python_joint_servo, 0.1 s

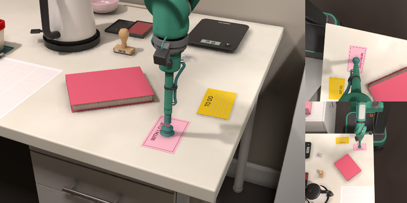R joints -86 26 29 84 -12 46 54, 93 549 742, 0 0 -100, -34 94 0, 0. Torso joints 510. Camera -624 291 1300, 78 32 -53, 39 -92 1
arm.servo_j([-1.508, 0.462, 0.513, 1.473, -0.207, 0.810, 0.945])
arm.gripper.move(0.000)
torso.move(0.510)

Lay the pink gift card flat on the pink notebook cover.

arm.servo_j([-1.510, 0.464, 0.517, 1.473, -0.204, 0.801, 0.949])
